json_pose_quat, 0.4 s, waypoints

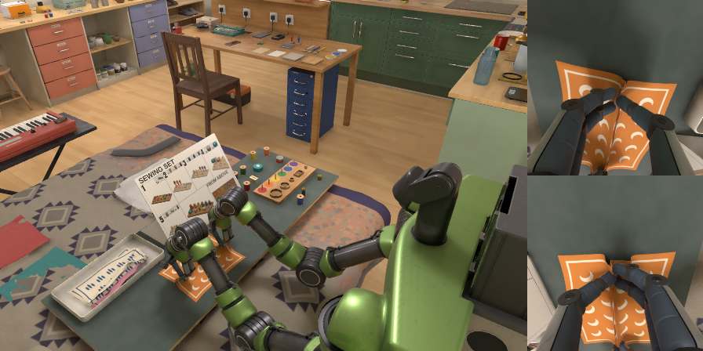R 719 -102 38, 1 0 -100, -100 3 -1, 0, tips 0 -7 145, 12 5 146, -12 5 146. L 729 88 37, 1 0 -100, 100 2 1, 0, tips 0 10 146, 12 -6 147, -12 -5 147. Base. Camera -5 667 1042, 47 -68 -56, -83 -56 -1
{"right": {"position": [0.719, -0.102, 0.038], "rotation": [0.005, -0.698, 0.716, -0.002], "gripper": 0.000, "thumb": [0.000, -0.007, 0.145], "index": [0.012, 0.005, 0.146], "middle": [-0.012, 0.005, 0.146]}, "left": {"position": [0.729, 0.088, 0.037], "rotation": [0.002, 0.701, 0.713, 0.004], "gripper": 0.000, "thumb": [0.000, 0.010, 0.146], "index": [0.012, -0.006, 0.147], "middle": [-0.012, -0.005, 0.147]}, "base": [0.000, 0.000, 0.000]}

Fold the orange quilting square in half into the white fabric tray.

{"right": {"position": [0.721, -0.102, 0.088], "rotation": [0.004, -0.698, 0.716, -0.005], "thumb": [0.000, 0.016, 0.131], "index": [0.012, -0.014, 0.137], "middle": [-0.012, -0.014, 0.137]}, "left": {"position": [0.731, 0.089, 0.087], "rotation": [0.004, 0.701, 0.713, 0.005], "thumb": [0.000, -0.015, 0.131], "index": [0.012, 0.014, 0.136], "middle": [-0.012, 0.015, 0.136]}}
